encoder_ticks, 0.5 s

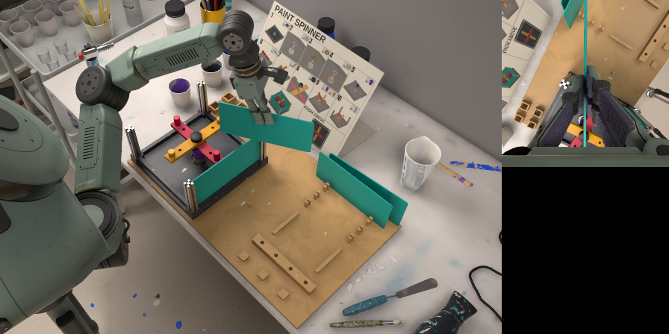R joints -60 108 60 96 64 101 9, 702 19 269, 15 -22 -96, -83 -56 0, 2. Torso joints 590. Camera 146 -634 1195, 37 48 -80, 78 -62 -1
1365,3274,2732,3137,2782,3197,2152,2,590

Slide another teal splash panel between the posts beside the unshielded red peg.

1183,3273,2695,3196,2783,3207,2018,0,590
